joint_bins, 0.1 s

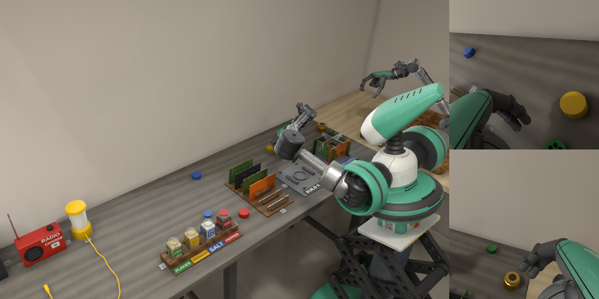R joints -10 85 67 110 106 -81 33, 446 -358 302, 14 45 -88, 99 -5 13, 60, tips 16 9 125, 24 84 125, 6 84 125, -10 41 66, -22 39 59. L joints 119 17 -102 85 76 -97 124, 593 44 78, 5 -13 -99, -56 -83 8, 54, tips 15 -12 124, 24 -81 125, 6 -81 126, -10 -41 66, -22 -39 60. Torso joints 169. Base. Camera -500 1246 1130, 66 -51 -56, -61 -79 0

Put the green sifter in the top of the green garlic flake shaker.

128 128 128 128 128 128 128 161 128 128 128 128 128 128 128 128 128 128 128 128 128 128 128 124 119 126 117 128 124 128 144 128 128 128 128 128 128 128 128 128 128 128 128 128 128 128 128 128 128 128
